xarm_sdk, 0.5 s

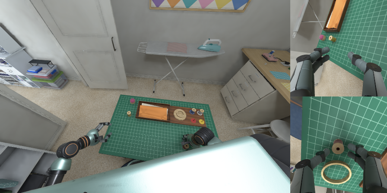R 194 -335 839, 0 0 -100, 100 0 0, 45, tips 0 -32 145, 12 31 146, -12 30 146. L 383 177 935, 50 -59 -64, -79 0 -62, 46, tips 0 32 146, 12 -31 147, -12 -31 147. Base. Head -12 53. Camera 123 -16 1587, 59 -12 -80, -21 -98 0
right.set_servo_cartesian([194.2, -335.1, 839.2, 180.0, 0.0, 90.3])
right.set_gripper_position(304)
right.move_thumb(0.0, -31.6, 145.1)
right.move_index(11.5, 30.7, 146.4)
right.move_middle(-11.5, 30.5, 146.4)
left.set_servo_cartesian([382.9, 177.4, 934.8, -136.0, -27.3, -114.1])
left.set_gripper_position(308)
left.move_thumb(0.0, 32.0, 145.8)
left.move_index(11.5, -30.7, 147.1)
left.move_middle(-11.5, -31.0, 146.9)
base.move(0.0, 0.0, 0.0)
head.move(-11.9, 53.0)

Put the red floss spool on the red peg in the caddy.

right.set_servo_cartesian([194.6, -333.9, 813.4, 179.8, 0.2, 90.3])
right.set_gripper_position(303)
right.move_thumb(0.0, -31.7, 145.0)
right.move_index(11.5, 31.1, 146.3)
right.move_middle(-11.5, 30.6, 146.3)
left.set_servo_cartesian([382.7, 177.9, 934.9, -136.0, -27.4, -114.1])
left.set_gripper_position(309)
left.move_thumb(0.0, 32.7, 145.8)
left.move_index(11.5, -31.3, 147.0)
left.move_middle(-11.5, -31.0, 147.0)
base.move(-0.1, -0.1, 0.0)
head.move(-11.8, 53.0)
